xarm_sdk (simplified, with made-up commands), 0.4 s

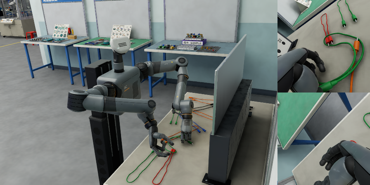R 524 -348 204, 97 -9 -23, -25 -52 -82, 36, tips 17 20 124, 26 73 124, 6 73 125, -13 40 67. L 475 26 8, 0 0 -100, -32 95 0, 17, tips 17 -23 108, 26 -69 109, 6 -43 75, -13 -41 67. Base. Camera 919 -1281 921, -46 80 -39, 88 47 -6
right.set_servo_cartesian([523.5, -348.2, 203.7, -106.0, -31.8, -86.9])
right.set_gripper_position(318)
right.move_thumb(16.9, 20.5, 123.7)
right.move_index(25.9, 72.9, 124.4)
right.move_middle(5.6, 73.0, 124.6)
right.move_ring(-13.1, 40.0, 66.9)
left.set_servo_cartesian([474.5, 26.0, 8.0, 179.9, 0.3, -161.3])
left.set_gripper_position(148)
left.move_thumb(17.2, -23.2, 107.7)
left.move_index(26.0, -69.4, 108.8)
left.move_middle(5.6, -43.5, 74.6)
left.move_ring(-13.1, -40.6, 66.9)
base.move(0.0, 0.0, 0.0)

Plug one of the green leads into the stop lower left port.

right.set_servo_cartesian([523.3, -348.4, 203.8, -106.0, -31.7, -86.8])
right.set_gripper_position(320)
right.move_thumb(17.1, 20.7, 124.0)
right.move_index(25.7, 73.3, 124.4)
right.move_middle(5.6, 73.1, 124.6)
right.move_ring(-13.0, 40.0, 66.2)
left.set_servo_cartesian([474.2, 25.6, 43.0, 179.9, 0.2, -161.3])
left.set_gripper_position(151)
left.move_thumb(17.4, -23.1, 107.7)
left.move_index(26.0, -69.3, 108.7)
left.move_middle(5.6, -43.6, 74.3)
left.move_ring(-13.4, -40.5, 67.0)
